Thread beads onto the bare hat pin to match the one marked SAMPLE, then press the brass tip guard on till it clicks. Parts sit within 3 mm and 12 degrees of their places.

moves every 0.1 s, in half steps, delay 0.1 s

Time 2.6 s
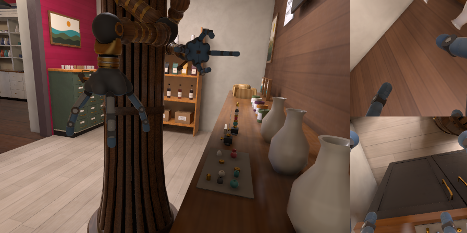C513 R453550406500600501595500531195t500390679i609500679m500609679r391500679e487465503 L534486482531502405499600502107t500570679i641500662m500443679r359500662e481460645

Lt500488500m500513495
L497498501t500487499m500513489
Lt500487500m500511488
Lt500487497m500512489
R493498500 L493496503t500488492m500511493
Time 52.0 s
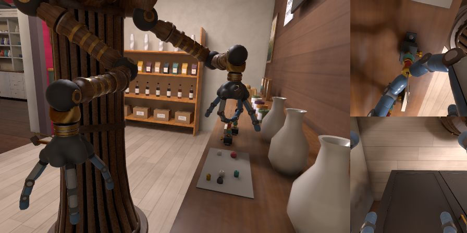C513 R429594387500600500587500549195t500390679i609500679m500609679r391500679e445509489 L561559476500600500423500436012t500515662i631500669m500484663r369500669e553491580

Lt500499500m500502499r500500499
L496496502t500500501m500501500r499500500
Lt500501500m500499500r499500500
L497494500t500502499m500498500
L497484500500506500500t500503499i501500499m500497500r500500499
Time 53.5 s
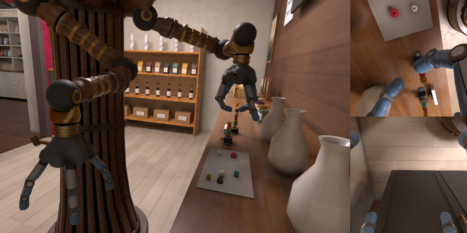C513 R429594387500600500587500549195t500390679i609500679m500609679r391500679e445508489 L560542452500600501402500482029t500524662i639500664m500475663r355500658e564477556

L477522411499534499500i508500493e501502409
L473528416497534500500i503500497e495506412
L468536417497536500500e491508417
L467542422499536499500e485514420
L463546426499534499500e481516421
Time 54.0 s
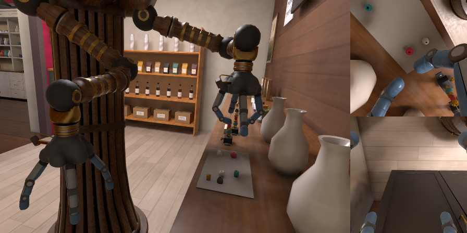C513 R429594387500600500587500549195t500390679i609500679m500609679r391500679e445509489 L553550427499600501401499516029t500524662i646500658m500475663r354500658e564477530

L460548429497532497500e478514424
L459550430496532499500e476516427
L459552433497532500500
L463552437499532499500
L469548448499530499500
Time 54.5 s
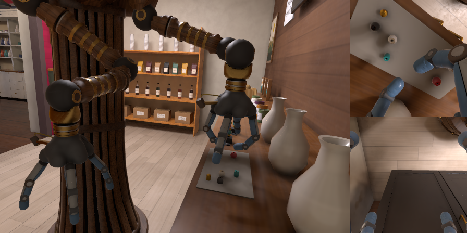C513 R429594387500600500587500549195t500390679i609500679m500609679r391500679e445508489 L543564407499600501412499547029t500524662i646500657m500475663r354500658e558481509

L478540468497528500500
L487528485496520499500
L494512497497510497500
L497500503499502499500
hold
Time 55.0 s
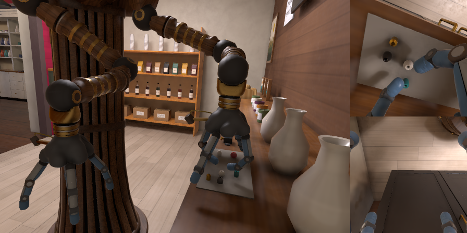C513 R429594387500600500587500549195t500390679i609500679m500609679r391500679e445508490 L538573398500600500424500565029t500524662i646500657m500475663r354500658e553484500

L497498500
hold
hold
L497498500
hold
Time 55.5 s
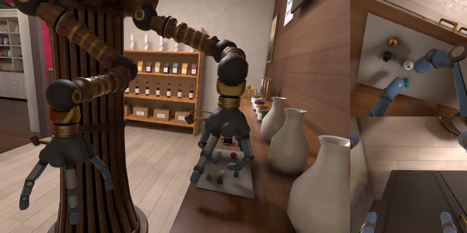C513 R429594387500600500587500549195t500390679i609500679m500609679r391500679e445508489 L538573398500600500424500565029t500524662i646500657m500475663r354500658e553484500

hold
L499514501e496502493
L499528501
L497528500
L497522500
L497512503
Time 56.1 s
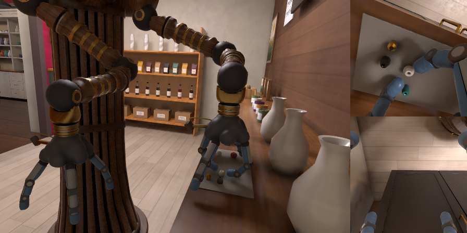C513 R429594387500600500587500549195t500390679i609500679m500609679r391500679e445508489 L538579398500600500424500565029t500524662i646500657m500475663r354500658e552486499

hold
hold
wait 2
Lt500498501m500503500
L497498500t500496501m500505500
Lt500495500m500505500
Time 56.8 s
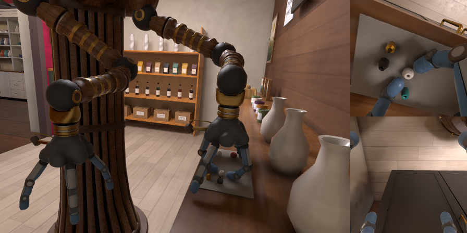C513 R429594387500600500587500549195t500390679i609500679m500609679r391500679e445508489 L538580398500600500424500565029t500524663i646500657m500476663r354500658e552487500

Lt500495500m500506500
Lt500495500m500506500
Lt500495500m500506500
Lm500501499
Lt500498498i499500501m500504497r501500501
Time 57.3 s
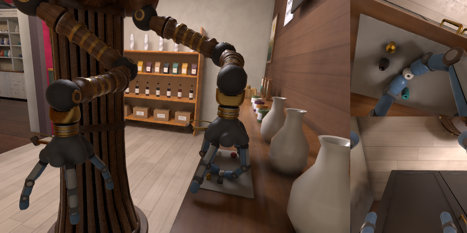C513 R429594387500600500587500549195t500390679i609500679m500609679r391500679e445508489 L538580398500600500424500565014t500517664i646500657m500483664r354500658e552487499

Lt500497496i493500506m500507494r506500505
Lr508500506
Lt500496497i492500506r508500506
Li492500506m501506497r508500506
L499496501500498500500i492500506r508500505
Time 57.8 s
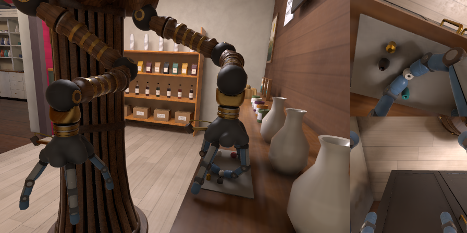C513 R429594387500600500587500549195t500390679i609500679m500609679r391500679e445508489 L538580398500600500424500565012t500516662i639500663m499484662r362500663e551487499

L499486501500490500500i492500505r508500505
L497472503500482500500i492500505r508500505
L499454510500476500500i492500505r507500504e510484507
L502438521500474500500i492500505m500506496r507500504e519476518
L511434546500474500500i491500505r507500504e525482543
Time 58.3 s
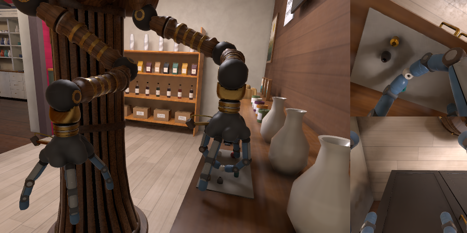C513 R429594387500600500587500549195t500390679i609500679m500609679r391500679e445508489 L539574399500600500416500555012t500516662i627500671m500484663r373500671e553485501

L519438570500474500500e530486567
L522448587501472501500r506500503e529490580
L523456594501472501500i497500501r506500503e525492584
L525460593501472501500e520494586
L525462593503470500500i497500501e516494587
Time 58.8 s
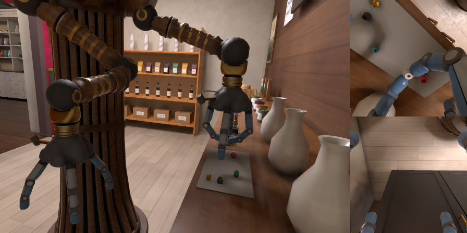C513 R429594387500600500587500549195t500390679i609500679m500609679r391500679e445508489 L544559418500600499405501531012t500516662i618500676m500484663r382500676e561481522

L525462593503470500500e512494586
L525460596501472501500e508492588
L525460596501472501500e502492588
L525460596501470501500e498492586
L523460594503472503500e495490584
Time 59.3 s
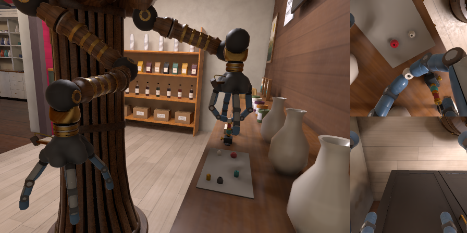C513 R429594387500600500587500549195t500390679i609500679m500609679r391500679e445508489 L552548444501600499400501503012t500516662i616500677m499484663r385500677e564479548

L525462593504474501500e492490584
L525470593503474500500e486492584
L522480587501474501500e481498581
L517496569501476501500e480504561
L511508549503478500500
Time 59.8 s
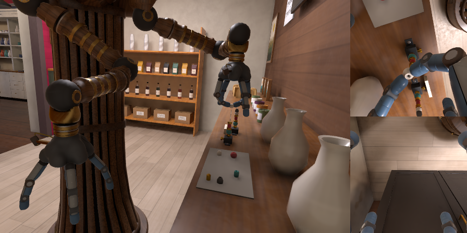C513 R429594387500600500587500549195t500390679i609500679m500609679r391500679e445508489 L560540470500600499403500477012t500516662i615500677m499484663r385500677e561477574

L505508524503486500500
hold
L497498500
hold
hold
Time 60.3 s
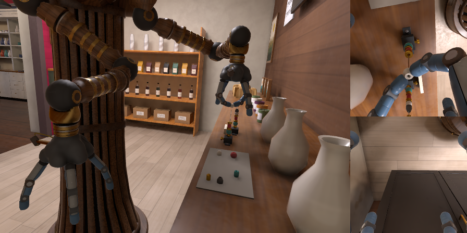C513 R429594387500600500587500549195t500390679i609500679m500609679r391500679e445508489 L562541476500600500406500466012t500516662i615500677m499484663r385500677e558479580

hold
hold
L497496503
hold
hold
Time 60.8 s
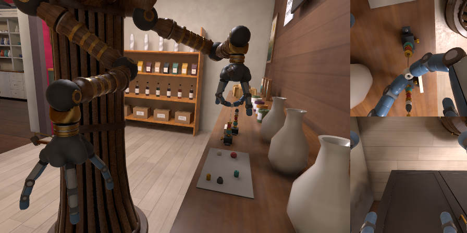C513 R429594387500600500587500549195t500390679i609500679m500609679r391500679e445508489 L562541476500600500406500467012t500516662i615500677m499484663r385500677e558479580

hold
L497502500
L497508497
L496516499
L497524500
L496538502
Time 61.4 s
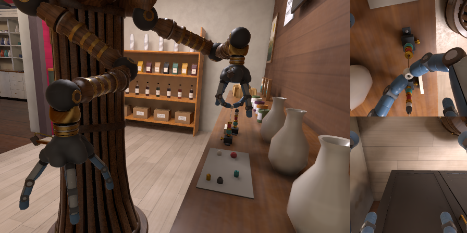C513 R429594387500600500587500549195t500390679i609500679m500609679r391500679e445508489 L562543476500600500406500467012t500516662i615500677m499484663r385500677e558480580

L496552502e492524500
L497552500499500499500e492522500
L499542501e493520499
L496522502
hold
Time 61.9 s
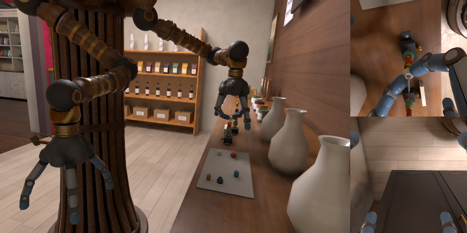C513 R429594387500600500587500549195t500390679i609500679m500609679r391500679e445509489 L562556476500600500406500467012t500516662i615500677m499484663r385500677e556486580

hold
L497498500
Lt500497499m501505497
L497496500t500499499m500502499
Lt500501500m500499500
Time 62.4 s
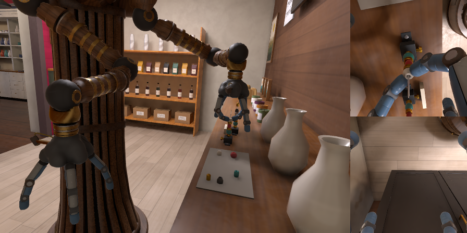C513 R429594387500600500587500549195t500390679i609500679m500609679r391500679e445509489 L562557476500600500406500467012t500516663i615500677m500484663r385500677e556486580

Lt500501499
L496492502t500502499m500498499
L496476502t500503500m500497500
L497456497500502500500t500506500i506500497m500494500r494500497
L495442482i516500491m500494500r482500491
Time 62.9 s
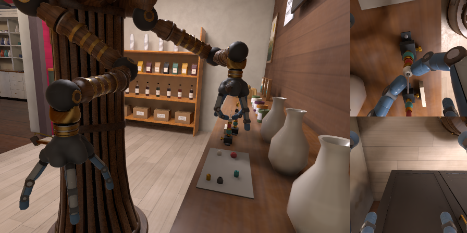C513 R429594387500600500587500549195t500390679i609500679m500609679r391500679e445509489 L562555476500600500406500467017t500519662i615500677m499482663r385500677e556485580

L492440459i517500491r480500489e526470456
L490470432500502500500i516500490r481500488e528480427
L491504411i514500490r487500490e523500409
L488522403500502500500i513500490r490500492e516512402
L486526407e509514404
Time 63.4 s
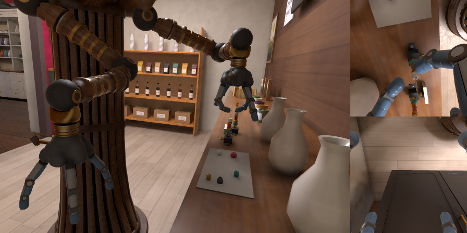C513 R429594387500600500587500549195t500390679i609500679m500609679r391500679e445509489 L560546462500600500405500468028t500524662i636500665m499476663r361500663e562481565

L484528410499502499500r497500497e505512408
L481528410499504499500r499500499
L477528409i501500499r499500499
L474528409499502499500
L470528410e488508411
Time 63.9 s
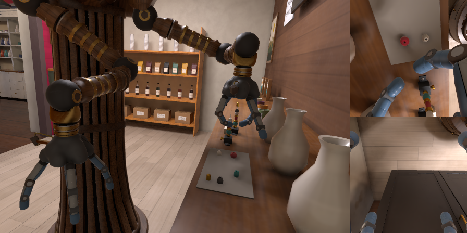C513 R429594387500600500587500549195t500390679i609500679m500609679r391500679e445508489 L556554435499600501404500471028t500524662i645500658m499476663r355500658e563484539

L465528412497502497500e485504411
L461528413497504497500
L458528416
L456528416
L454530418497502500500e465508415
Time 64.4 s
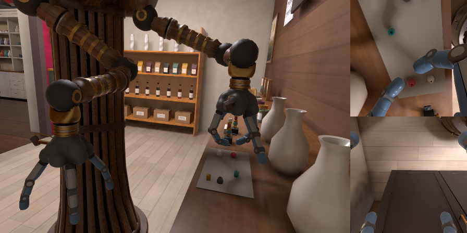C513 R429594387500600500587500549195t500390679i609500679m500609679r391500679e445509489 L547562410500600501404500473028t500524662i646500658m499476663r354500658e557486514

L456530419e464502416
L460530426497502497500
L468530447497504497500
L479526469
L493516487
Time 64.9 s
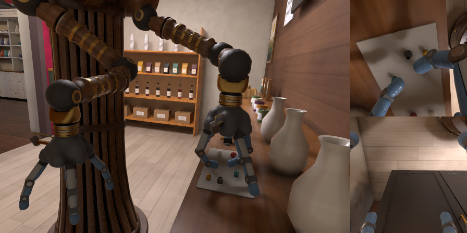C513 R429594387500600500587500549195t500390679i609500679m500609679r391500679e445509490 L536571390500600501403500475028t500524662i646500658m499476663r354500658e547488493

hold
L497498503
hold
hold
L497498500
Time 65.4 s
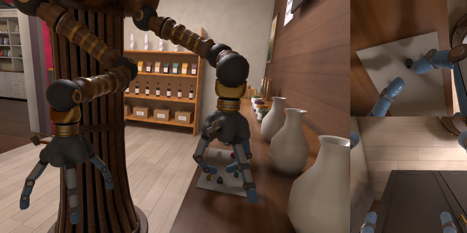C513 R429594387500600500587500549195t500390679i609500679m500609679r391500679e445508490 L535573388500600500403500475028t500524662i646500658m499476663r354500658e546489491

L497498500
L499498499
hold
hold
hold
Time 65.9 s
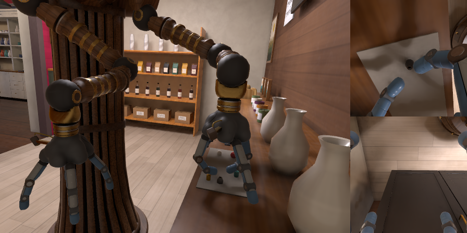C513 R429594387500600500587500549195t500390679i609500679m500609679r391500679e445508490 L535573388500600500403500475028t500524662i646500658m499476663r354500658e546489491

L496512502
L494528503
L496530504
L497522503e493504493
L496512502
hold
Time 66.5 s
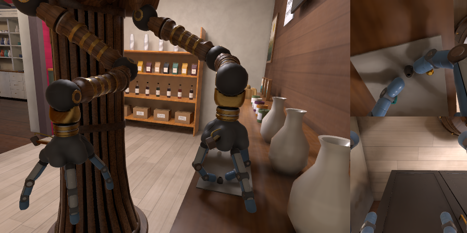C513 R429594387500600500587500549195t500390679i609500679m500609679r391500679e445508490 L535579388500600500403500475028t500524662i646500658m499476663r354500658e545492491

hold
hold
Lt500496500m501505500
hold
Lt500496500m500505500
Lt500496500m500505500
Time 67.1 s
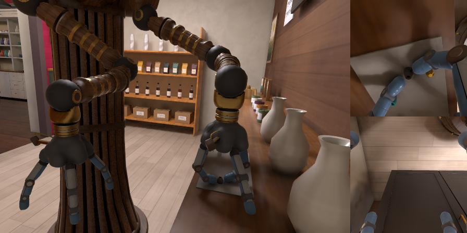C513 R429594387500600500587500549195t500390679i609500679m500609679r391500679e445508490 L535580388500600500403500475022t500521662i646500658m500479663r354500658e545491491

Lt500496500m500505500
Lt500496501m500505500
Lt500496501m500505500
Lt500500499m500502499
Lt500498497i496500503m500504496r504500503
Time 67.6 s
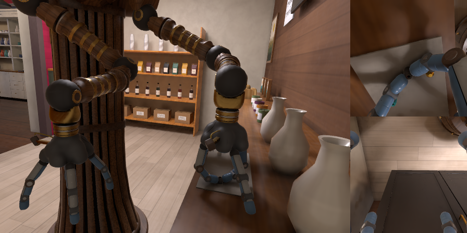C513 R429594387500600500587500549195t500390679i609500679m500609679r391500679e445508490 L535580388500600500403500475011t500516663i646500658m500485664r354500658e545491491

Lt500497496i492500506m500506494r508500506
Li492500506m500505496r508500506
Lt500496498i492500506m500505497r508500506
L497490503i492500506r508500506
L497480503i492500505r508500505
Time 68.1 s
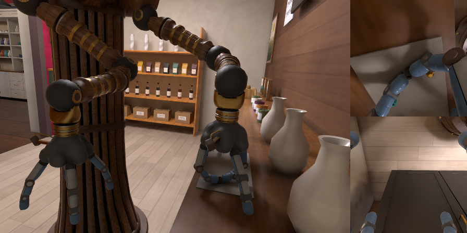C513 R429594387500600500587500549195t500390679i609500679m500609679r391500679e445508490 L535580388500600500403500475011t500516662i637500664m500485662r363500664e545491491

L500464506500498500500i492500505r508500505
L502446513i492500505r508500505
L508436532500498500500i493500504r508500505
L516438559500498500500i493500504r508500504e537478551
L520446580i493500504r509500504e540484568
